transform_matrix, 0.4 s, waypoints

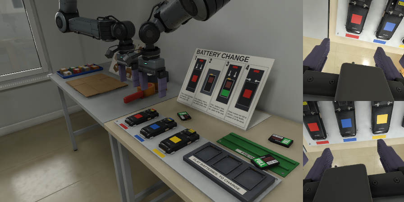R 179 -121 197, 0 3 -100, 25 -97 -3, 94. L 144 39 196, -2 0 -100, 21 -98 0, 94. Base. Camera -134 -835 489, 36 84 -40, 90 -42 -8
right matrix: 0.969 0.247 -0.002 0.179 0.247 -0.969 0.030 -0.121 0.005 -0.029 -1.000 0.197; gripper: 0.094
left matrix: 0.978 0.206 -0.019 0.144 0.206 -0.979 -0.005 0.039 -0.020 0.001 -1.000 0.196; gripper: 0.094
base: 0.000 0.000 0.000

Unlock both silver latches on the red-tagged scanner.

right matrix: 0.794 0.599 -0.103 0.224 0.602 -0.750 0.274 -0.082 0.087 -0.280 -0.956 0.141; gripper: 0.034
left matrix: 0.962 0.192 -0.193 0.168 0.188 -0.981 -0.038 0.040 -0.197 0.000 -0.980 0.131; gripper: 0.046
